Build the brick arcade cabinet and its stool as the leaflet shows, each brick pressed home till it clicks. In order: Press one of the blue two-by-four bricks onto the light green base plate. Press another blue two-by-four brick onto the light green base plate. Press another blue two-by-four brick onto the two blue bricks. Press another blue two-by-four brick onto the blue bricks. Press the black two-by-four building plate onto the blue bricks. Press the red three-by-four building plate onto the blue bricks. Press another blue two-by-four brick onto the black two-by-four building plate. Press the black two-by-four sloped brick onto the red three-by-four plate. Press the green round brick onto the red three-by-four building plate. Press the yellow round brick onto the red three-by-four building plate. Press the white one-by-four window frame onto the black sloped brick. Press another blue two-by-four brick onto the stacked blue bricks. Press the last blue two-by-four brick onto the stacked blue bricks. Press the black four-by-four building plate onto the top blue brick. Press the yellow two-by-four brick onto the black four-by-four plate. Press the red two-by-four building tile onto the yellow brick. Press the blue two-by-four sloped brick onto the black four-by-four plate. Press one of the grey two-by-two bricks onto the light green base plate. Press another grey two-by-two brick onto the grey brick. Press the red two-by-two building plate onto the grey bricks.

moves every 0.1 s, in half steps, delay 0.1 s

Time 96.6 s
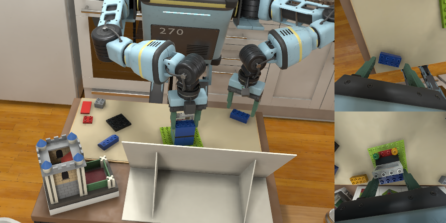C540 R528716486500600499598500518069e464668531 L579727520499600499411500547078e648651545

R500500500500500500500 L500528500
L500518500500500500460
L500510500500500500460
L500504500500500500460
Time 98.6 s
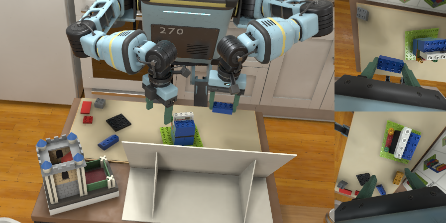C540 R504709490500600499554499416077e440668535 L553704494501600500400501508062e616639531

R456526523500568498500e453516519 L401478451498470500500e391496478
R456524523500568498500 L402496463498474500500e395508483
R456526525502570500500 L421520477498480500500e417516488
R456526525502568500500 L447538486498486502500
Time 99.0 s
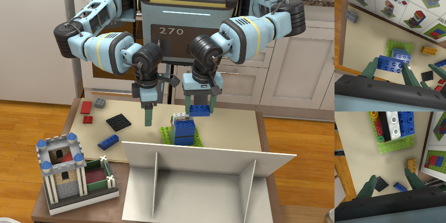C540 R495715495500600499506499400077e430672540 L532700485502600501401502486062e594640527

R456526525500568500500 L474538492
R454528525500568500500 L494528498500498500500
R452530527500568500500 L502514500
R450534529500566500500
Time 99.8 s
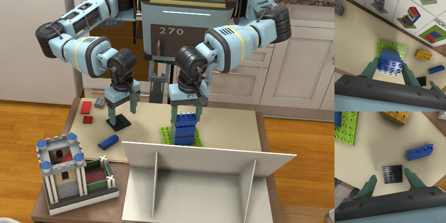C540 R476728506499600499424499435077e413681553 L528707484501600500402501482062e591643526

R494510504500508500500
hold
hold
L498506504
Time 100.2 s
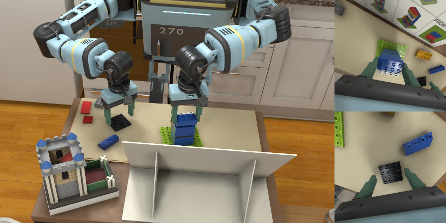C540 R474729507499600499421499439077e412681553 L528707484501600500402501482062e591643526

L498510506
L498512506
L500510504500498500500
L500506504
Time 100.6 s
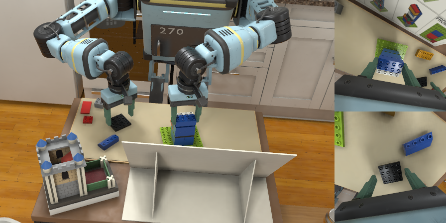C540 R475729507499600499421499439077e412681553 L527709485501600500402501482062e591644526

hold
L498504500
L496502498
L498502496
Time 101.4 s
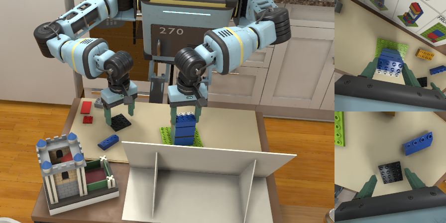C540 R474729507499600499421499439077e412681553 L527710485501600501402501481062e591644526

L502504502
L500504500
hold
L500510500
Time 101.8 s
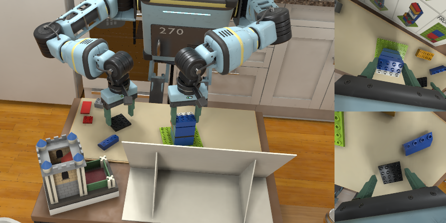C540 R475729507499600499421499439077e412681553 L527710485501600500402501481062e591644526

L500520500
L500532500
L502542500
L502538500
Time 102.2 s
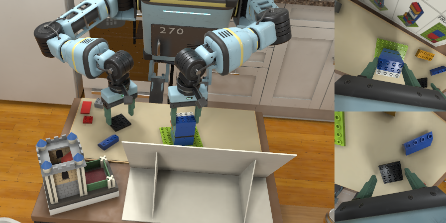C540 R475729507499600499421499439077e412681553 L527710485501600500402501481062e591645525

L502536500
L500522500
L500510500
L500506500
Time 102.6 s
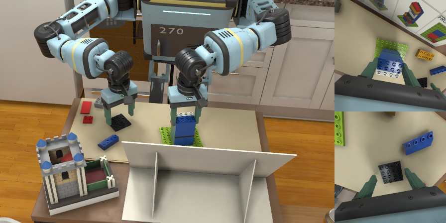C540 R475729507499600499421499439077e412681553 L527710485501600500402501481062e591645525

hold
hold
hold
hold
R500512496e500496498 L500504500
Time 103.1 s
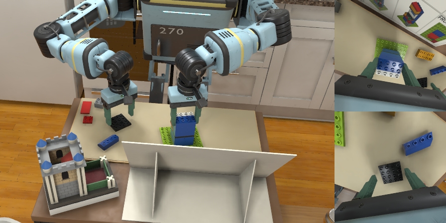C540 R475729507500600499421499439077e412681553 L527710485501600500402501481062e591645525

R500522496502500500500 L500500500502500498512e494490504
R500526496 Le494490504
R500524498502500498460 L500500500500500498500
R500516500500500498460
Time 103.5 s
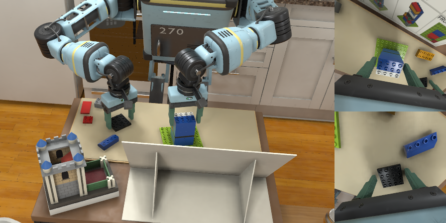C540 R475735506500600501421500439066e413682553 L527711485501600500402501481074e591644526

R500504500500500500460
R500502502500500500490
R500500500500500500490 L500500500
R500490500500500500490 L500490500
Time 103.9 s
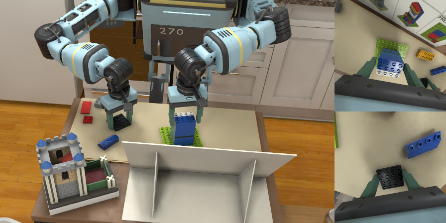C540 R475735506500600500421500439063e413683553 L527710485502600500402502481074e591644526

R504478498500502500500 L502474500500500500470
R520462497500506500500 L508450499502504500500
R541448493500510500500 L520438495504508500500
R567438487500514500500 L557456484506514502500
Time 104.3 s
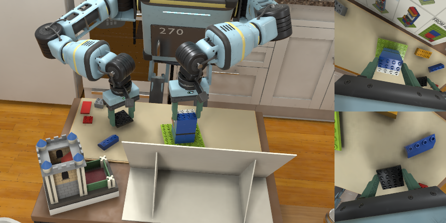C540 R479727505500600500418500442063e416680550 L529701485502600502401502484062e592640527

R587434484500520500500 L592490472510518503500
R600432481500524502500e580458445 L613524464512520501500e564522498
R602432481500526500500e584438450 L613544464512522501500e556528500
R600434479498526500500e591440456 L609554465512524501500e548536499
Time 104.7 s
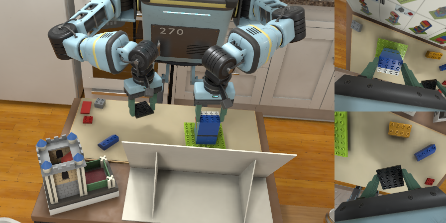C540 R502711501500600500409500460063e432671538 L554706476501599510400501501062e605644526

R602436477498526498500e595436464 L607556465510524499500
R602444469500526498500e600438473 L607560463510524499500
R595458456500524498500 L613578462510520495500
R580488447500518500500 L609588463509516493500
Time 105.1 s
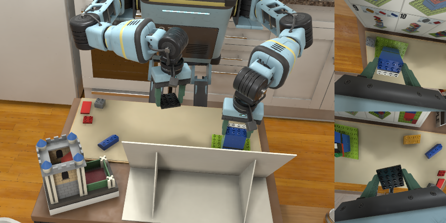C540 R522699494500600500403500477063e454659532 L571710470500598518402497519062e611651526

R556516448500512500500 L598594469507512490500
R480508507500494500500 L494506496500496500500e500494500 B500500500
L484510499497492492500e500488502
L484510501e496490502
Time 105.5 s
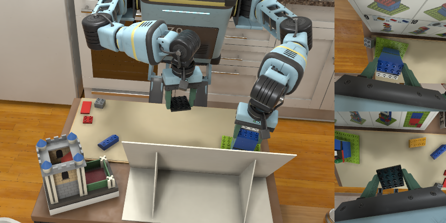C540 R521701494500600499403500476063e454659532 L572710469498598519402494519063e611652526

Le500502500
hold
R500498498 L504512500
R498490498 L508518499
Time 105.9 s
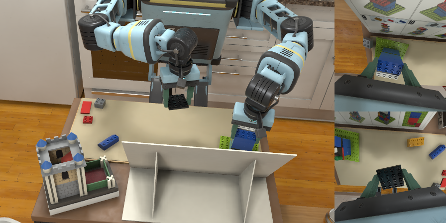C540 R521700494500600500403500476063e454659532 L572710469499598518402495519063e611652526

R502484494 L518530497500500494500
R519484483500502500500 L535550492501502492500
R532498474500506500500 L553570487501504488500
R536524468500508502500 L571592485501506484500
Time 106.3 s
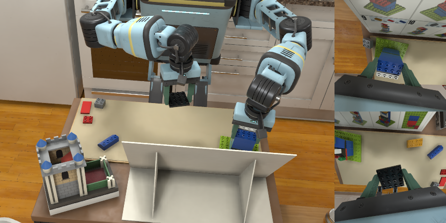C540 R523697493501600499402500478063e459657532 L573710469496598519402493520063e611653526

R498504496502498502500 L507506492500500500500
R488492505502494500500
L496510496
hold
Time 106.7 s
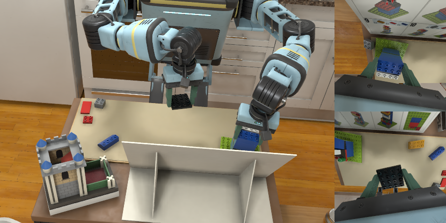C540 R523697492500600500403500477063e458658531 L574710468495598519402491519063e612653526

hold
R509504493500502500500
R517510489500504500500 L502508500502500498500
R525522488498510502500 L502508500
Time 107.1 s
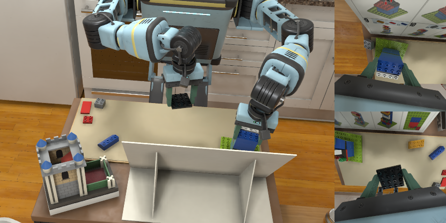C540 R524698491500600500402500478063e460658531 L574710468495598519402492519062e611653526

R531532486498514502500
R523530490500510500500
R508524495
R500512498498502500500
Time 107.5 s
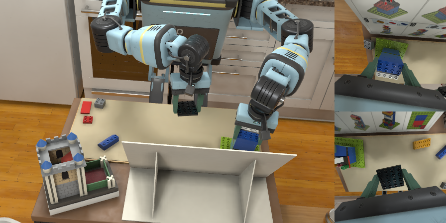C540 R529703489500600499401500485063e464661531 L574710468496598519402492519062e611653526

R500506500
R502502500500500500500
hold
hold
hold
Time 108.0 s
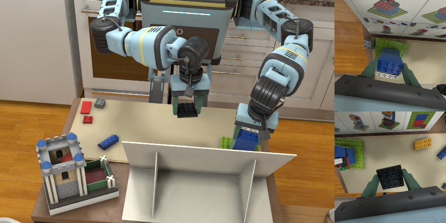C540 R528704489500600499401499486063e464661531 L574710468496598519402492519062e611653526

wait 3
R500502498
hold
hold
R500500498
hold
hold
R502506502502498500500
R502512504504498500500
R502514502
R502510500
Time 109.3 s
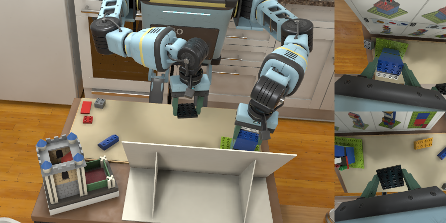C540 R529706490500600500401500485063e464662531 L574710468496598519402492519062e611653526

R502506500
hold
hold
R498500500
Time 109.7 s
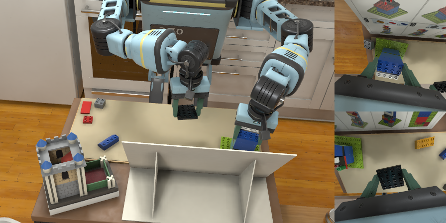C540 R529707490500600500401500485063e464663531 L574710468496598519402492519062e611653526

hold
R498502496
R500502494
hold
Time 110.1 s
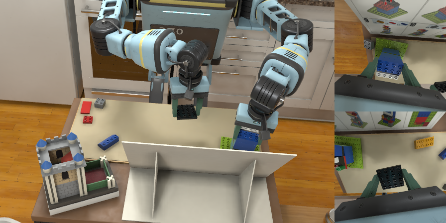C540 R528707490500600501401500485063e464663531 L574710468496598519402492519062e611653526

R504500498
R506500500
R502500500
R498502500
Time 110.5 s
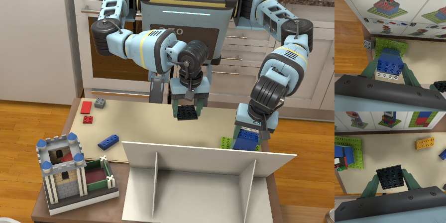C540 R529707490500600500401500485063e464663531 L574710468496598519402492519062e611653526

R498510500
R500518500e494502502
R502524498
R502528498
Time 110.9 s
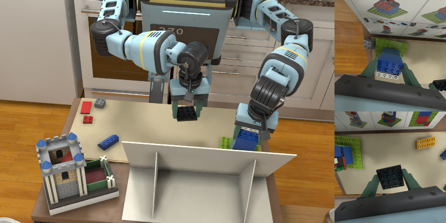C540 R529709490500600500401500485063e464663531 L574710468496598519402492519062e611653526

R500522500
R500504500
R500482498
R500470498
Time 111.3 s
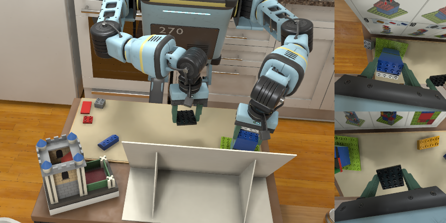C540 R529712490500600501401500485063e464664531 L574710468496598519402492519062e611653526

R502478498
R502494500
hold
hold
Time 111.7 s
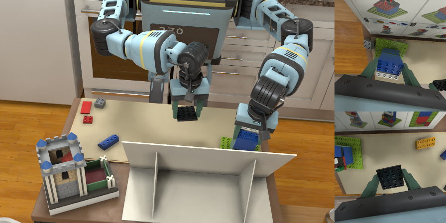C540 R529708490500600500401500485063e464663531 L574710468496598519402492519062e611653526

R500492502500504500500
R500484504500508500500
R500486502
R502496502
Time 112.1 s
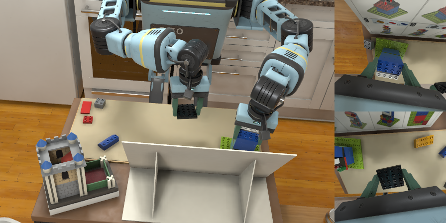C540 R529706491500600500401500488063e463662531 L574710468496598519402492519062e611653526

R500502500
hold
R498500496
R498500496
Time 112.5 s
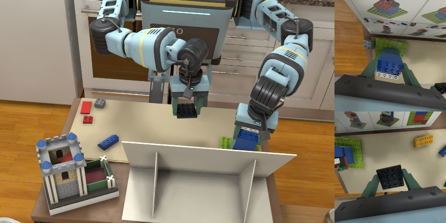C540 R528706491500600500401500488063e463662531 L574710468496598519402492519062e611653526

R500500496
R504502496500502500500
hold
R504500502
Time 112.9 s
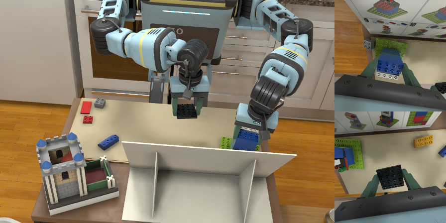C540 R529706490500600500401500489063e464662531 L574710468496598519402492519062e611653526

R500500502
R498502500
R498510498
R500516500
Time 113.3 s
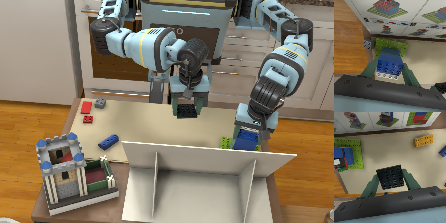C540 R528707490500600500401500489063e463662531 L574710468496598519402492519062e611653526

R502524500
R502528498
R500522498
R500506498
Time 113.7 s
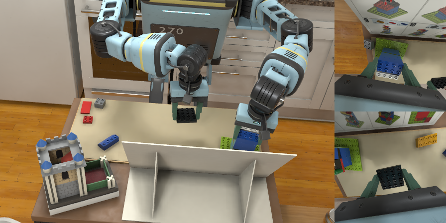C540 R529712490500600500401500489063e463665531 L574710468496598519402492520062e611653526

R500484498
R500470500
R500478500
hold
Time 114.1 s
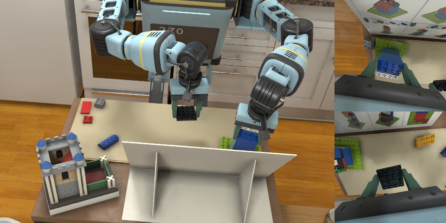C540 R528707491500600500401500489063e463663531 L574710468496598519402492520062e611653526

R502500498
hold
hold
hold
L500508502496500496500
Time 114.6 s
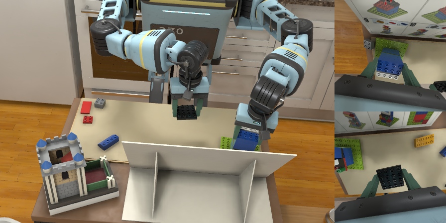C540 R529707490500600500401500489063e463663531 L574710468496598519402492520062e611653526

L498510504492500495500
L498510504490500493500e516488507
L498510506490500493500e516488507
L498512506488500495500e520486507
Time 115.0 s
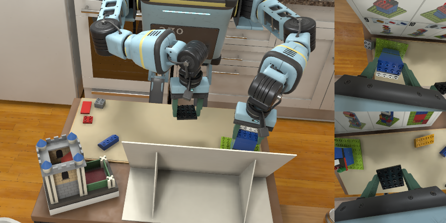C540 R529707490500600500401500489063e463663531 L573710469498599514402496520062e614651527

Re496494502 L498512506488500495500e520490507
L498514506488500495500
L498514506490500495500
L498514506492500495500
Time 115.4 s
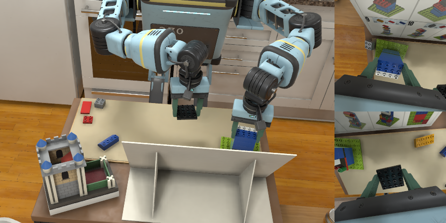C540 R529707490500600500401500489063e463662531 L572710470500600504402500520062e618648529

L498514506492500495500
hold
hold
hold
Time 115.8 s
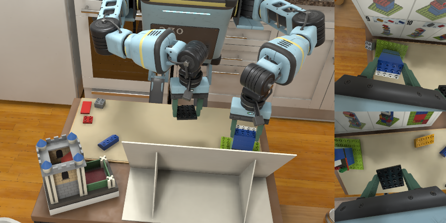C540 R529707490500600500401500489063e463662531 L572710470502600501402502520062e620648529

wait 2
L500524502
L500532502
L500542502
L502550500
L502552500
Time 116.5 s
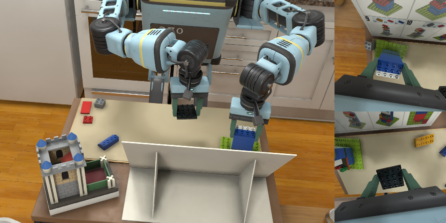C540 R528707491500600500401500489063e463662531 L572711470502600500402502520062e620648529

L502548500
L502534500
L502520502
L502518502
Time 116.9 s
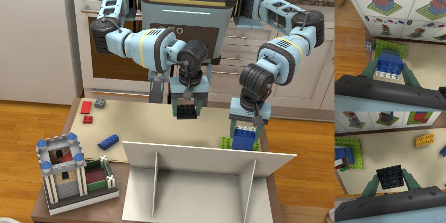C540 R529707491500600500401500489063e463662531 L572711470502600500402502520062e620648529

L502516502
hold
hold
L502512500
L502508500
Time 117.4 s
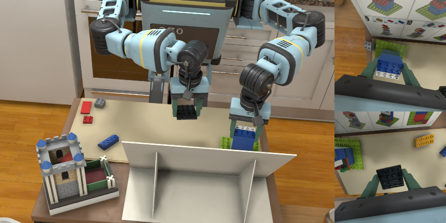C540 R529707490500600500401500489063e463662531 L572711470502600500402502520062e620648529

L502504500
L502500502
L502496502
L500492500
L498492500
hold
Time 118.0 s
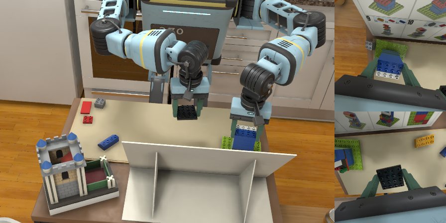C540 R529707490500600500401500489063e463662531 L572710470503600500402503520062e620648529

hold
hold
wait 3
L496500500
hold
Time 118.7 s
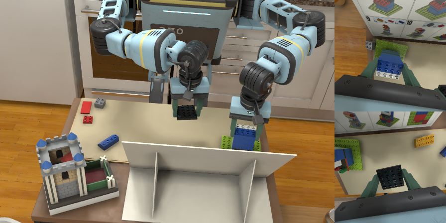C540 R529707490500600500401500489063e463662531 L572710471503600500402503520062e620648529

hold
hold
R490500501 L500496502
R478498505 L498492504
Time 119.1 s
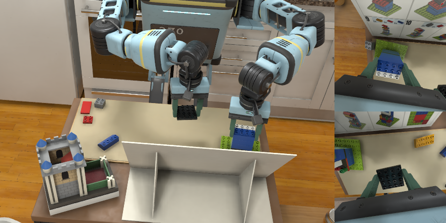C540 R529707490500600500401500489063e463662531 L572710470503600500402503520062e620648529

R457496507 L492488505e496488502
R437496510 L487488509e494484502
R413496512 L485490511
R399494515 L485494511
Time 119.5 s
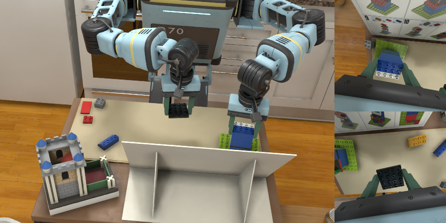C540 R518706492500600500401500489063e449663533 L570707472503600500402503520062e619645529

R393492515e404500528
R393494515e410498532 L498498502
R407494514e426498531
R429496511e442500528
